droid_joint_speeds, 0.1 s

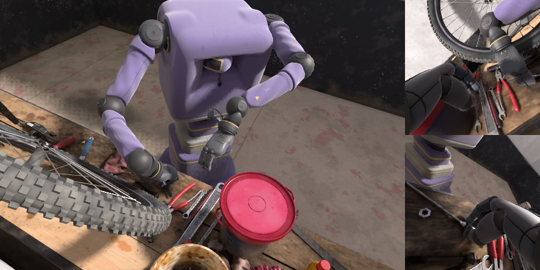R joints 51 42 -36 77 84 -95 -81, 511 -319 16, 1 -11 -99, -19 98 -11, 10, tips 17 26 106, 26 52 106, 7 52 106. L joints 99 -5 -104 73 48 -35 60, 564 -191 142, 22 -23 -95, -65 69 -32, 7, tips 17 -26 106, 26 -49 107, 7 -49 107. Torso joints 291. Camera 1004 -402 757, -65 27 -71, 32 94 7

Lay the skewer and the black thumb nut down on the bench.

[0.00, 0.00, 0.00, 0.01, 0.00, -0.01, 0.01, 0.87, -0.005, -0.068, 0.016, 0.000, 0.051, 0.015, 0.000, 0.036, 0.010, -0.12, 0.02, 0.16, -0.01, -0.04, -0.09, -0.16, 1.00, 0.000, 0.000, 0.000, 0.000, 0.000, 0.000, 0.000, 0.000, 0.000, -0.003]
